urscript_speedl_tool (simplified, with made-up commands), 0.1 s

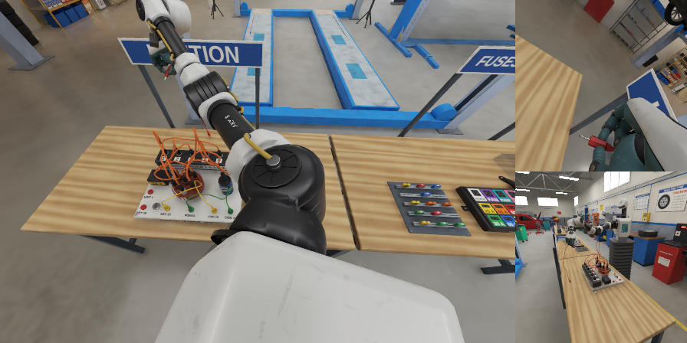R -356 344 710, -5 99 10, -94 -8 33, 2, tips 18 33 107, 18 55 109, 6 45 63, -10 43 56, -22 42 51. Base. Head -73 55. Camera 736, 0 82 57, 100 0 0

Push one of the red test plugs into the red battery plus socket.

speedl(in_tool([0.000, 0.011, -0.026, 0.01, -0.03, -0.06]), a=5)
rq_move(255)
set_thumb([0.000, 0.000, 0.000])
set_index([0.000, 0.000, 0.000])
set_middle([0.000, 0.000, 0.000])
set_ring([0.000, 0.000, 0.000])
set_little([0.000, 0.000, 0.000])
set_base([0.000, 0.000, 0.00])
set_head([0.00, 0.00])
